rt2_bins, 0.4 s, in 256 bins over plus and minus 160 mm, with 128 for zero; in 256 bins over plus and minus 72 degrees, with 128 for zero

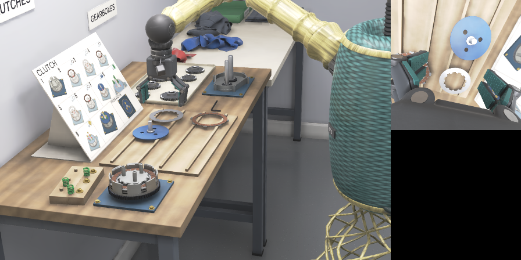R 660 -238 94, 1 0 -100, 93 -37 1, 112. Base. Camera 714 1639 793, -7 -92 -39, -100 9 -3

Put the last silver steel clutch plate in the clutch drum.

0 122 76 119 128 128 127 0 128 128 128
